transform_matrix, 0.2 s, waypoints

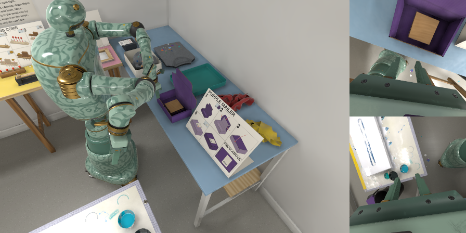R 205 -593 410, -31 -21 -93, -19 97 -15, 40. L 418 -40 169, 11 10 -99, 40 -91 -5, 40. Base. Camera 345 -1003 1058, 13 64 -76, 98 -20 0
right matrix: -0.930 -0.195 -0.311 0.205 -0.133 0.969 -0.209 -0.593 0.342 -0.153 -0.927 0.410; gripper: 0.040
left matrix: 0.909 0.402 0.111 0.418 0.392 -0.914 0.101 -0.040 0.142 -0.048 -0.989 0.169; gripper: 0.040
base: 0.000 0.000 0.000

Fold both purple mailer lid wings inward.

right matrix: -0.767 -0.386 -0.512 0.203 -0.210 0.906 -0.368 -0.598 0.606 -0.175 -0.776 0.417
left matrix: 0.973 0.214 0.087 0.439 0.206 -0.974 0.094 -0.017 0.105 -0.073 -0.992 0.187
